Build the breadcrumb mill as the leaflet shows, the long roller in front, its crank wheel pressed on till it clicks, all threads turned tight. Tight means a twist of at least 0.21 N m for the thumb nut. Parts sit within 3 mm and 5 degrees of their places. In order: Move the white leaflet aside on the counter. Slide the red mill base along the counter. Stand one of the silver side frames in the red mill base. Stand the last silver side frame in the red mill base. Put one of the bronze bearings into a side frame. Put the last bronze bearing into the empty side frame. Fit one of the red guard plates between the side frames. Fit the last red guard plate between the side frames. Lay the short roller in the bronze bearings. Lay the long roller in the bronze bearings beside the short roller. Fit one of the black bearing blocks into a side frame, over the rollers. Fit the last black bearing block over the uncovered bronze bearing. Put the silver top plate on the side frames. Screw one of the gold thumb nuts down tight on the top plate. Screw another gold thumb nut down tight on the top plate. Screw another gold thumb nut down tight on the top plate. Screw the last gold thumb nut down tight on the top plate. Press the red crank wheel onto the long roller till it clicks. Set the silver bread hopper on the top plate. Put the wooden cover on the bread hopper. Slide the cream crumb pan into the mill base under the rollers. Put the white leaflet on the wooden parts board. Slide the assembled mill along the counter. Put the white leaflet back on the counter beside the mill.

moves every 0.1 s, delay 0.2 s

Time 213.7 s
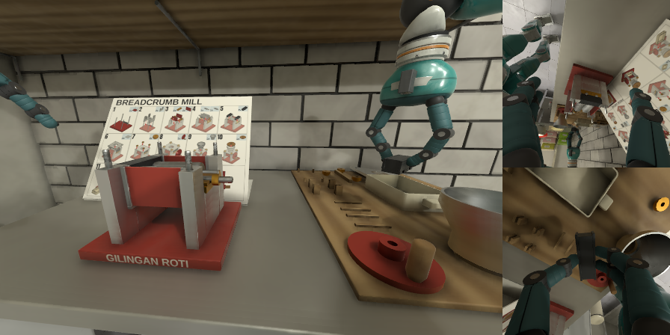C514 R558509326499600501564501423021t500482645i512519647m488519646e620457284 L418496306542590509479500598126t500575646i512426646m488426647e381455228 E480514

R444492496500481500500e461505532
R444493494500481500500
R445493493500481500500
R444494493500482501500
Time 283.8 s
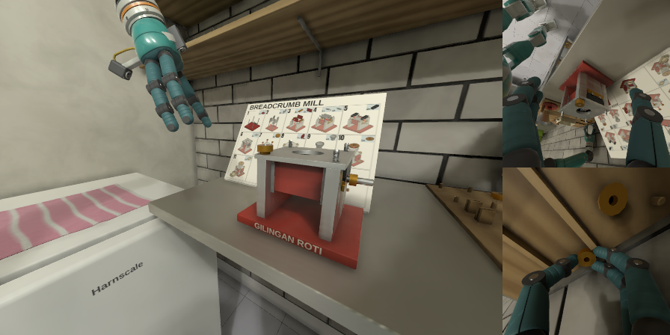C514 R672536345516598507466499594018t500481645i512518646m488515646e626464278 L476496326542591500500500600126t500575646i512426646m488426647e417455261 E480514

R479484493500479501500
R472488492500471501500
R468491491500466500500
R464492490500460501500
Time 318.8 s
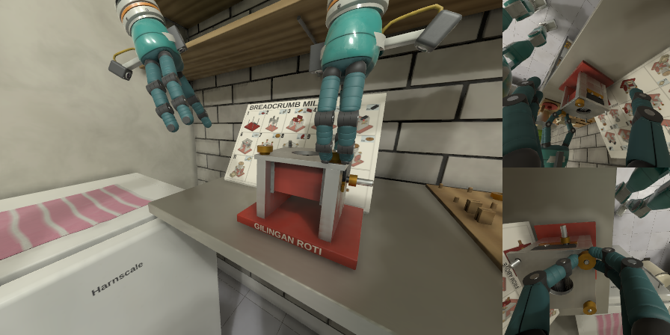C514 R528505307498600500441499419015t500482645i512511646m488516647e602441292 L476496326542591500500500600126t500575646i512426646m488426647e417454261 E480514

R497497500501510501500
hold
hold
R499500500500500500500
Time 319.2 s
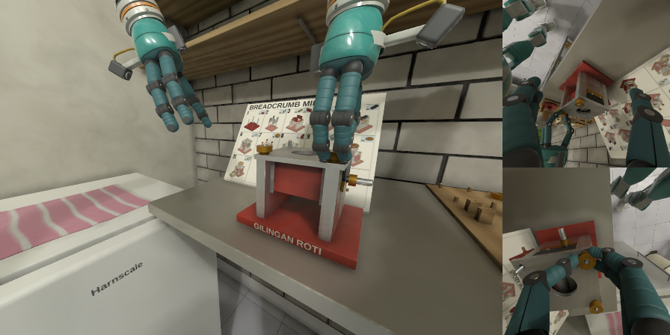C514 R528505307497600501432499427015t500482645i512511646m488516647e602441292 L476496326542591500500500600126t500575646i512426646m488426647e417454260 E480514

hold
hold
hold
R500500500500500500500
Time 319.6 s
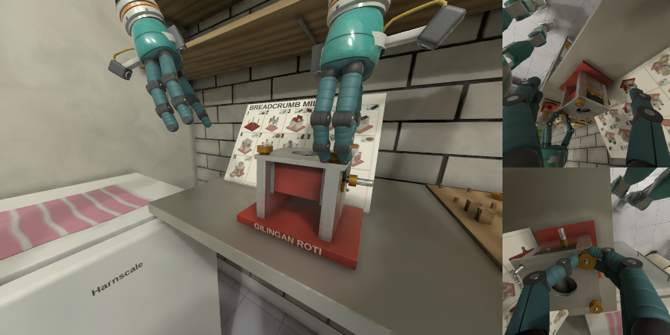C514 R528505307498600501433499426015t500482645i512511646m488516647e602441292 L476496326542591500500500600126t500575646i512426646m488426647e417454260 E480514

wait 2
L500500500
Rt500529485i500481491m500473487
Rt500515494i500491496m500486495
Rt500499500i500500501m500500501
Rt500498500i500502500m500501500
Rt500498500i500503500m500502500
Rt500497499i500504499m500503499
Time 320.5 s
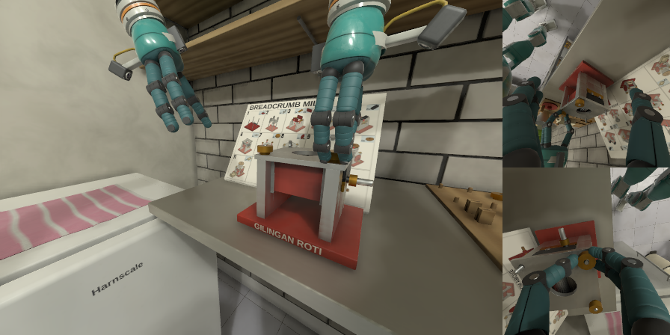C514 R528505307497600501433499426019t500479645i512513646m488518647e602441292 L476496326542591500500500600126t500575646i512426646m488426647e417454261 E480514

Rt500491500i500513500m500509499
Rt500489500i500518500m500512499
Rt500493501i500514501m500509500
Rt500498500i500506500m500504500
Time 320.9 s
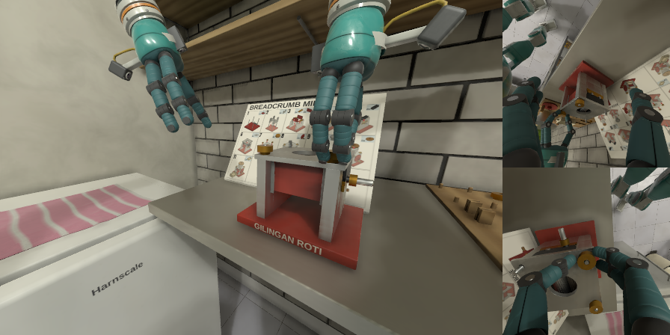C514 R528505307498600501433499426035t500472645i512523646m488525646e602441292 L476496326542591500500500600126t500575646i512426646m488426647e417454261 E480514

hold
R500492500500501500500t500501500i500499500
R500481501
R511479505500500500500
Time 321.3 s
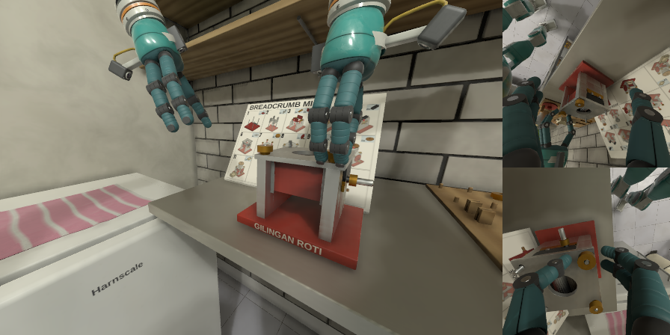C514 R528503307498600501432499427042t500470645i512529646m488529646e602441292 L476496326542591500500500600126t500575646i512426646m488426647e417454260 E480514

R529487509500498500500
R546496514500496501500
R555505517499494500500
R558510518499493500500
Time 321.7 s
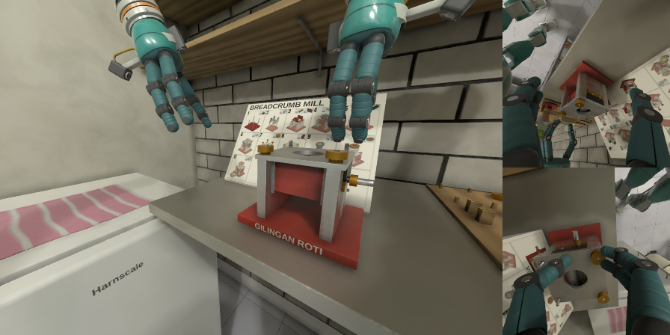C514 R542499312497600501435499424042t500470645i512529646m488529646e611441285 L476496326543590500500500600126t500575646i512426646m488426647e417454260 E480514

R559512518500493500500
R559512518500493500500
R559512518500492500500
R558511518500491500500
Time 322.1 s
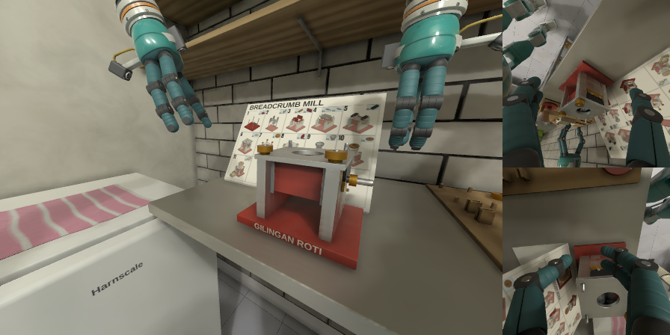C514 R565503319497600501442499418042t500470645i512529646m488529646e625446272 L476496326543590500500500600126t500575646i512426646m488426647e417454260 E480514

R558511518500491500500
R558511518500491500500
R558511518501491500500
R558512518501492499500
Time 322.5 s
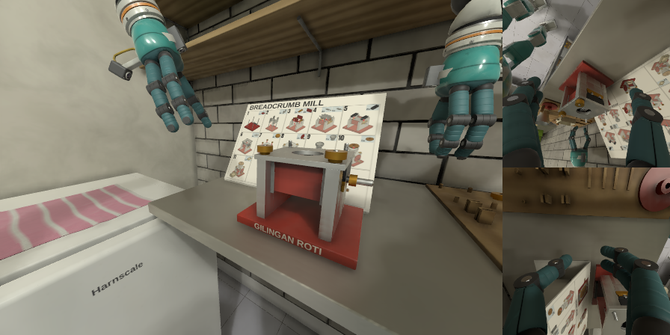C514 R590508326496600500453499412042t500470645i512529646m488529646e631448263 L476496326543591500500500600126t500575646i512426646m488426647e417454261 E480514

R559512518501492499500
R558511519500492500500
R559511518500492500500
R558511518501492500500
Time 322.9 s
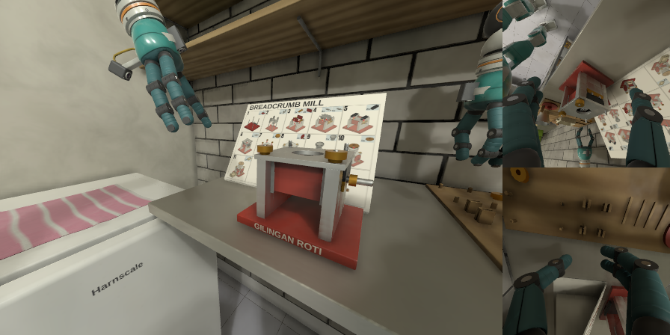C514 R616513334497600500464499407042t500470645i512529646m488529646e632449262 L476496326543591500500500600126t500575646i512426646m488426647e417454261 E480514

R557511519501493500500
R551510517501494499500e489506522
R543509515501495499500
R533505512501496500500
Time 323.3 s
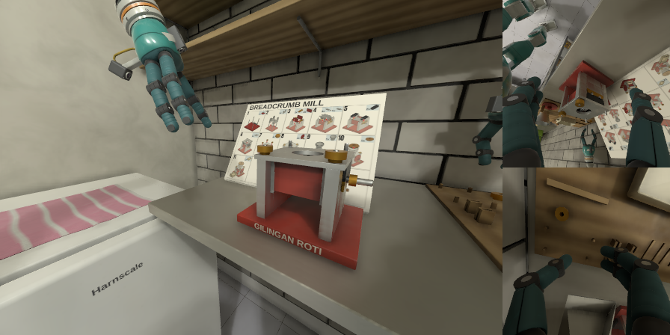C514 R643518342497600501475500403042t500470645i512529646m488529646e629451269 L476496326542591500500500600126t500575646i512426646m488426647e417454261 E480514

R524505508
R513504505
hold
hold
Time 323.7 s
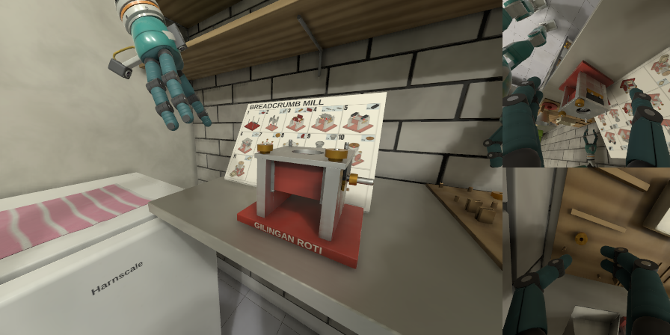C514 R652519345497600501477500403042t500470645i512529646m488529646e625454276 L476495326542591500500500600126t500575646i512426646m488426647e417454261 E480514

hold
hold
hold
hold
R502508502500500499500
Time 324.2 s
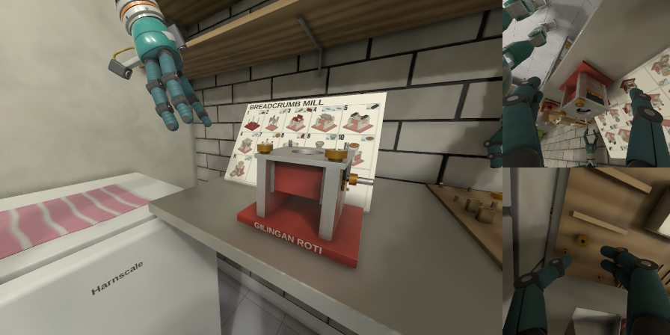C514 R651519345497600501477500403042t500470645i512529646m488529646e625454276 L476495326542591500500500600126t500575646i512426646m488426647e417454261 E480514

R504517503
R504525503499500499500
R503528503499500499500
R502527502
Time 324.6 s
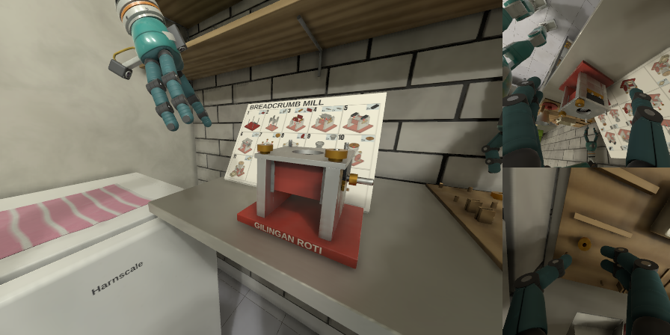C514 R653526346498600500477500403042t500470645i512529646m488529646e624457279 L476495326542591500500500600126t500575646i512426646m488426647e417454261 E480514

R501522500
R500517500
R499513500
R500508500
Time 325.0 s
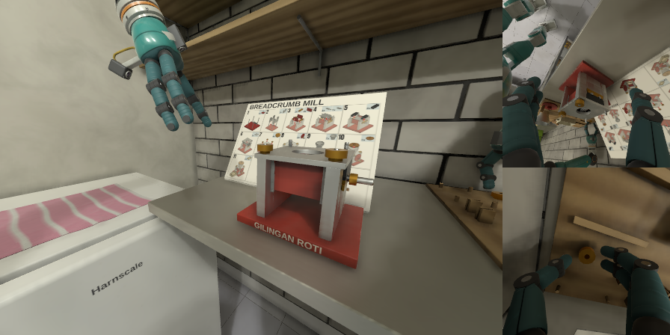C514 R653535347499600500477500403042t500470645i512529646m488529646e623462281 L476495326542591500500500600126t500575646i512426646m488426647e417454261 E480514

hold
hold
Rt500503500i500496500m500496500
Rt500504500m500495500
Ri500496500
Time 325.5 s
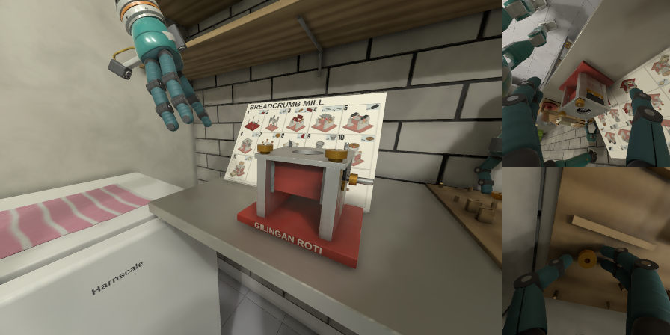C514 R653537347499600500477500403041t500471645i512529646m488529646e623462281 L476495326543591500500500600126t500575646i512426646m488426647e417454261 E480514

Rt500504500i500496500m500495500
Rt500504500i500496500m500495500
Ri500496500
Rt500504500i500496500m500495500
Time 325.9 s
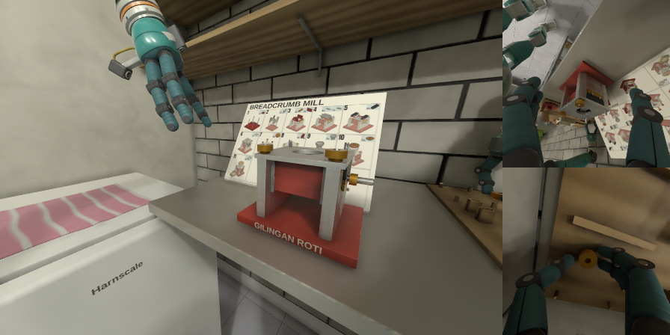C514 R653537347499600500477500403033t500474645i512524646m488524646e623462281 L476495326543591500500500600126t500575646i512426646m488426647e417454261 E480514

Rt500504500i500496500m500495500
Ri500496500
Rt500504500i500496500m500495500
Rt500504500i500496500m500495500
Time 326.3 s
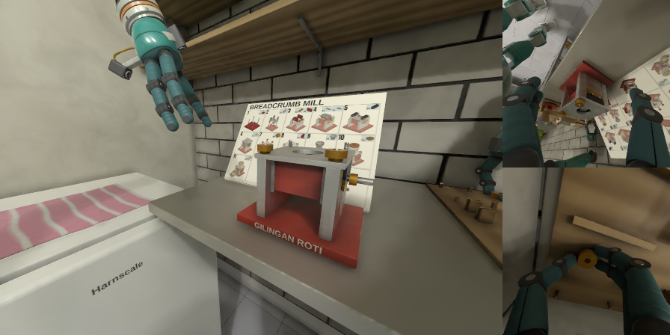C514 R653537347499600500477500403024t500477645i512519646m488518647e623462281 L476495326543591500500500600126t500575646i512426646m488426647e417454261 E480514

Ri500496500m500498500
R500501499t500499500i500495500m500501500
Rt500503499i500498499m500497499
Rt500508497i500496498m500493497
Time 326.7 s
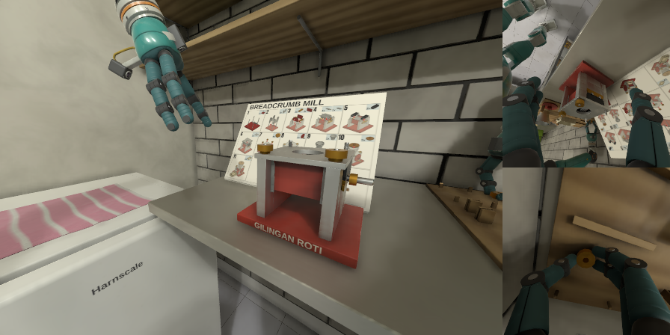C514 R653537347499600500477500403020t500478645i512516647m488516647e623462281 L476495326543591500500500600126t500575646i512426646m488426647e417454261 E480514

Rt500512496i500494497m500491497
R500499500
R499491499500498500500
R496483499500496500500i500493498
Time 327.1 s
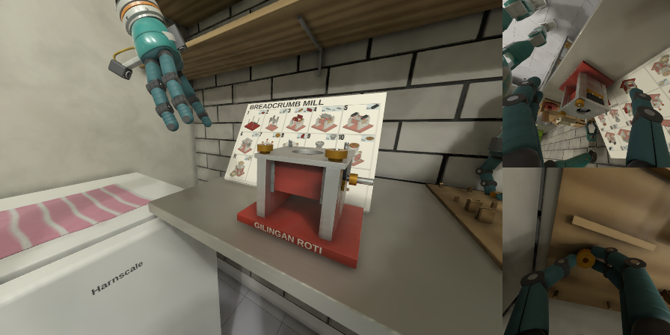C514 R653537347499600500477500403018t500480645i512515646m488515646e623462281 L476495326542591500500500600126t500575646i512426646m488426647e417454261 E480514

R487480498500488500500t500509497
R476483496500480500500
R468485495500473500500
R463487494500468501500
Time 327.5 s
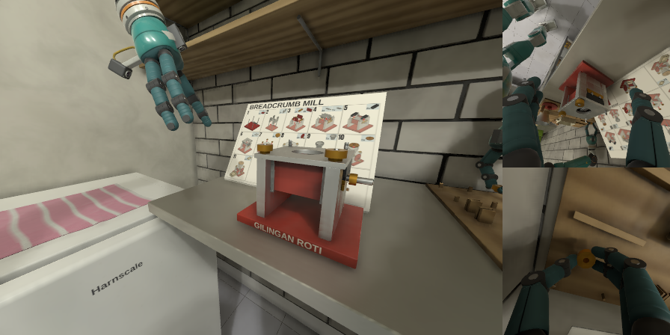C514 R648530346499600500494500400018t500480645i512515646m488515646e626457276 L476495326542591500500500600126t500575646i512426646m488426647e417454261 E480514

R460487494500462501500
R458487493500457501500
R457487493500454501500
R458487493499453501500
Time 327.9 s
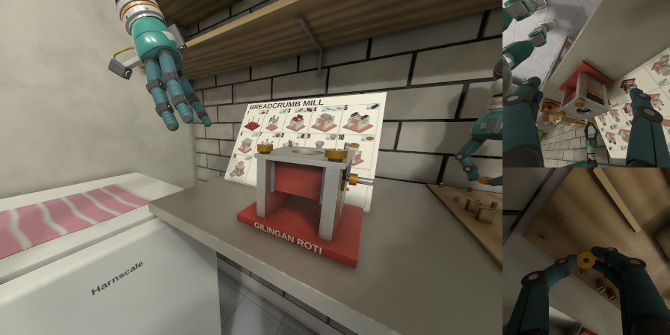C514 R631524343500600500547501412018t500480645i512515646m488515646e629452270 L476495326542591500500500600126t500575646i512426646m488426647e417454261 E480514

R459487494499452502500
R460488494499452502500
R461489494500451501500e497494500
R461489494500452501500
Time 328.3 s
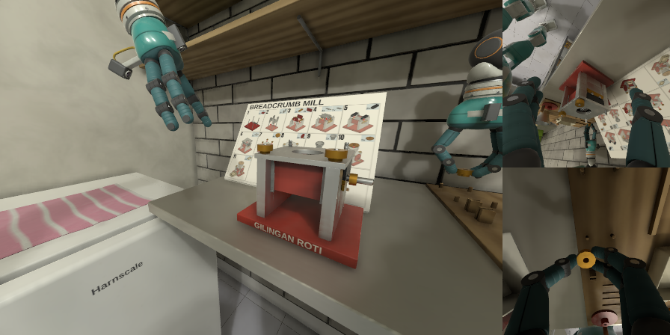C514 R613519340499600500593500464018t500480645i512515646m488515646e629450269 L476495326542591500500500600126t500575646i512426646m488426647e417454261 E480514

R462488494500452502500
R462489494499452502500
R462488494500452501500
R461488494500451501500
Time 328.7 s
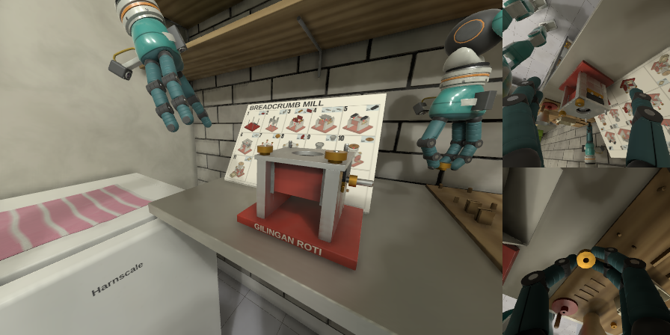C514 R598515338499600500597501526018t500480645i512515646m488515646e627449271 L476496326543591500500500600126t500575646i512426646m488426647e417455261 E480514

R461488494499451501500
R460488494499452501500e489495514
R459488494499452501500e487494514
R458487494500452501500
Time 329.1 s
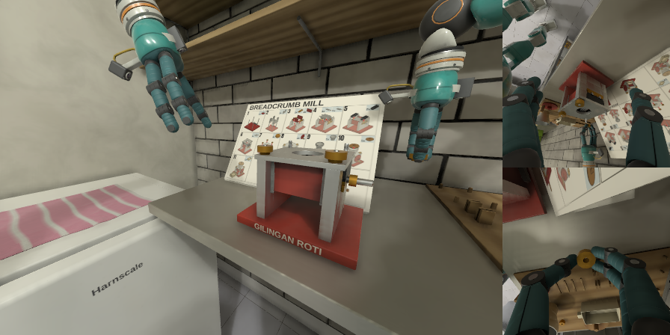C514 R579509335500600500547500588018t500480645i512515646m488515646e623448276 L476496326542591500500500600126t500575646i512426646m488426647e417454260 E480514

R459488494500455501500
R460488494499459501500
R462488494499464501500
R465489494500469501500
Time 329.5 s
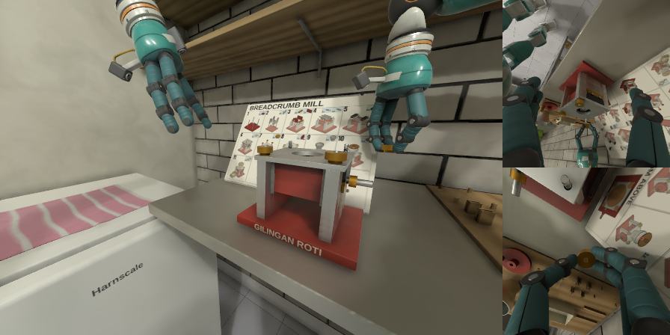C514 R561504332499600500482500598018t500480645i512515646m488515646e617447283 L476496326542591500500500600126t500575646i512426646m488426647e417455260 E480514

R469491495500475501500e483495513
R474493496500480500500e484494511
R481498497500486500500
R487502498500492501500
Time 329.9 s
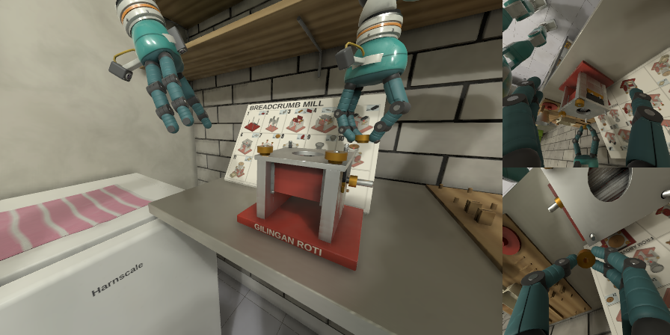C514 R548500330499600500446500584018t500480645i512515646m488515646e609445289 L476496326542591500500500600126t500575646i512426646m488426647e417455261 E480514

R494503499
R499502500500499500500
hold
R500500500
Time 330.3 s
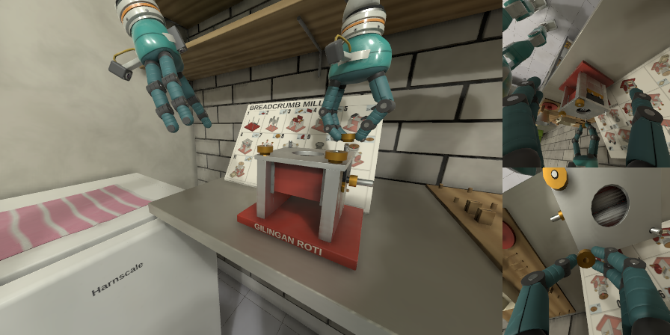C514 R544501330499600500439499580018t500480645i512515646m488515646e608446290 L476496326542591500500500600126t500575646i512426646m488426647e417455260 E480514

hold
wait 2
R500500501501501501500i500492497
R501500502504501503500
R501500501505501504500
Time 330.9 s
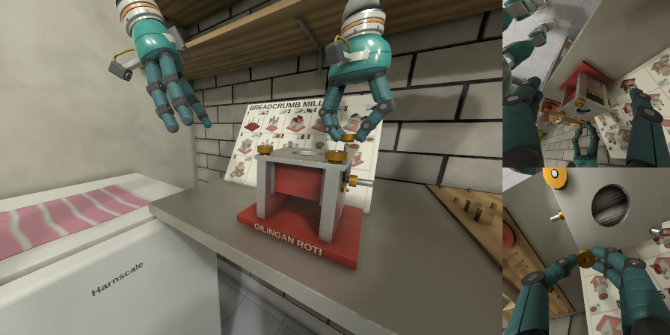C514 R544501330498600501440498580018t500480645i512515646m488515646e608446290 L476496326543591500500500600126t500575646i512426646m488426647e417455260 E480514

R501500500
R500501500
R500503501
R500504500
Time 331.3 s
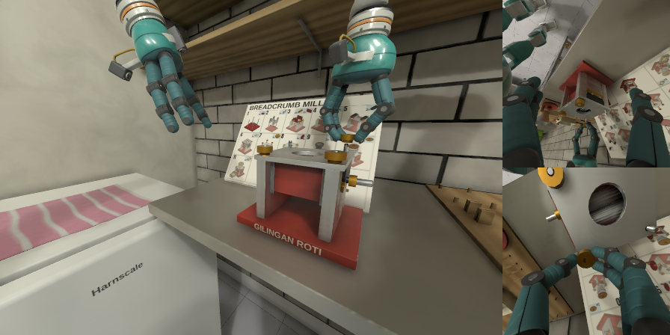C514 R544501330495600505441493580018t500480645i512515646m488515646e610446288 L476496326542591500500500600126t500575646i512426646m488426647e417455260 E480514

R500504500
R500504500
R500505500
R500505500
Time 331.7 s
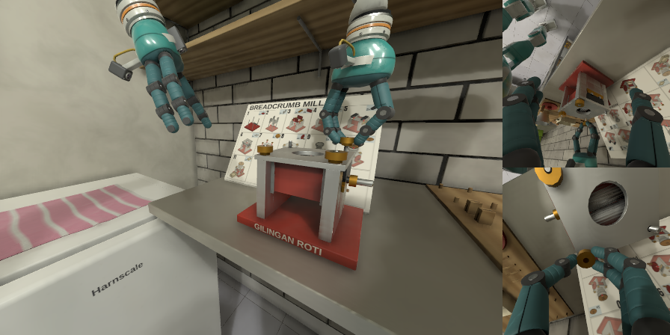C514 R544503330495600505441493580018t500480645i512515646m488515646e610446288 L476496326542591500500500600126t500575646i512426646m488426647e417455260 E480514

R500505500
R500503499
hold
hold
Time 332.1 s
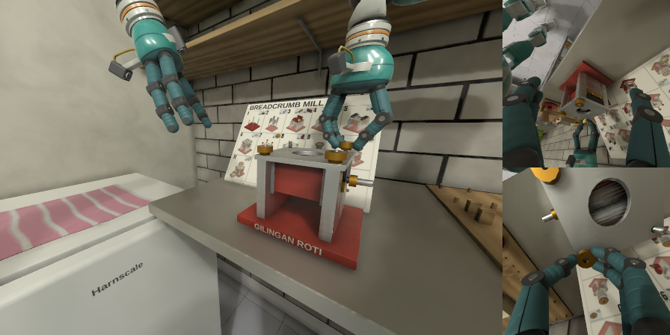C514 R544505330495600505441493580018t500480645i512515646m488515646e610447289 L476496326542591500500500600126t500575646i512426646m488426647e417455260 E480514

R500501499499523501500t500510497i500491496m500491497
R500501499498547502500
R500501499498558502500t500511497e500497499
R500500499498559502500
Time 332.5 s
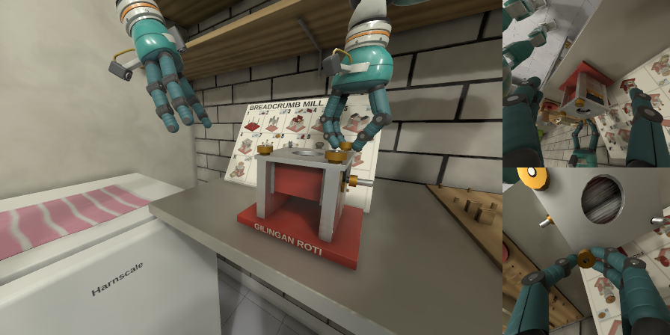C514 R544505330495600505470494595017t500480645i512515646m488515646e610447288 L476496326542591500500500600126t500575646i512426646m488426647e417455260 E480514

R500500499498558502500
R500500499499558502500e500495498
R500500499499558502500
R500500499498559502500
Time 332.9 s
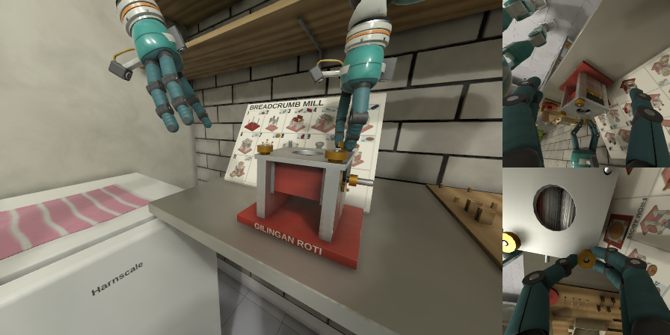C514 R544504330495600505562499579017t500481645i512515646m488515646e610445288 L476496326542591500500500600126t500575646i512426646m488426647e417454260 E480514

R500501500498559502500
R500500499498558502500e499496499
R500500499498558502500
R500500499498558502500
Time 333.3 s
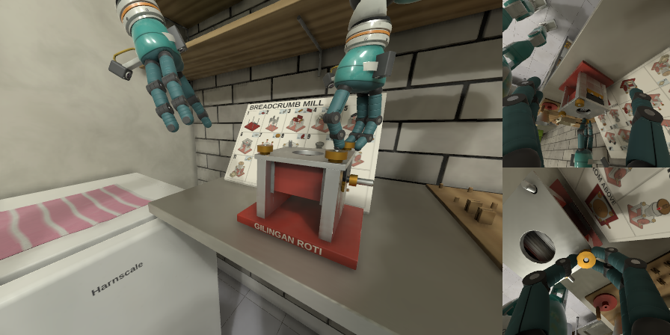C514 R544504330495600505600505505017t500480645i512515646m488514646e610444288 L476496326542591500500500600126t500575646i512426646m488426647e417454260 E480514

R500500499499559502500
R500500499499559502500e499494498
R500500500498558503500
R500500500498558503500
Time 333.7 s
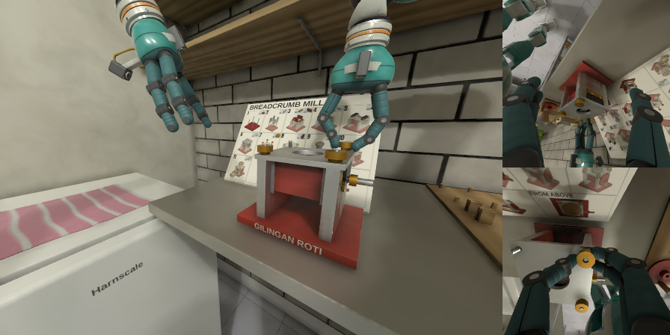C514 R544505330495600505575507435017t500480646i512515645m488514646e610442287 L476496326542591500500500600126t500575646i512426646m488426647e417454260 E480514

R500500500498559502500
R500500500498559502500
R500500500498558502500e498495499
R500500500498558502500
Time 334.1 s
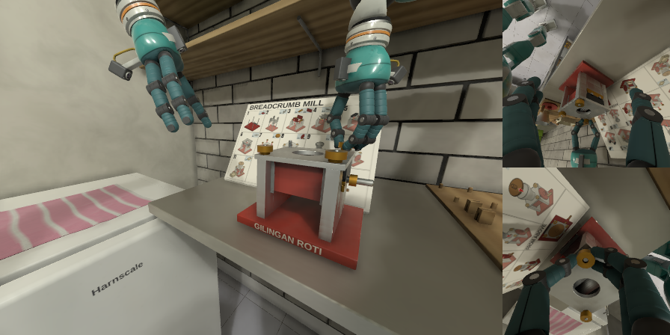C514 R544505330495600505500505400017t500480646i512514645m488514646e609442287 L476496326543591500500500600126t500575646i512426646m488426647e417454260 E480514

R500500500498558502500
R500500500498559502500
R501500500498559502500
R501500500498558502500e498495499
